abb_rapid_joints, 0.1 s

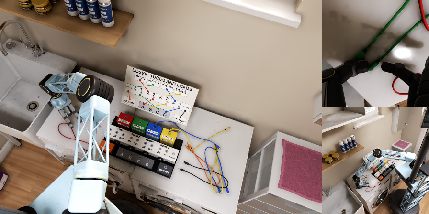R joints -40 87 49 70 -67 58 -159, 375 696 11, -3 -9 -100, -18 -98 10, 24, tips 0 -25 158, 30 121 160, 0 23 160, -30 124 157. Torso joints 766. Base. Camera 169 -161 1401, 39 28 -88, 64 -76 5
MoveAbsJ [-39.7,87.2,49.0,70.4,-67.4,57.9,-159.1], vmax, fine, tool0;
g_MoveTo 24.3;
Set_thumb [0.0,-24.9,157.7];
Set_index [30.3,121.1,160.2];
Set_middle [0.0,22.8,160.1];
Set_ring [-30.3,124.4,157.3];
Set_torso [765.8];
Set_base [0.0,0.0,0.0];

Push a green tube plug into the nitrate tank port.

MoveAbsJ [-39.9,87.5,48.8,70.3,-67.4,57.7,-158.9], vmax, fine, tool0;
g_MoveTo 24.9;
Set_thumb [0.0,-25.3,158.0];
Set_index [30.3,125.4,156.0];
Set_middle [0.0,22.9,160.0];
Set_ring [-30.3,124.6,157.5];
Set_base [0.1,0.0,0.0];
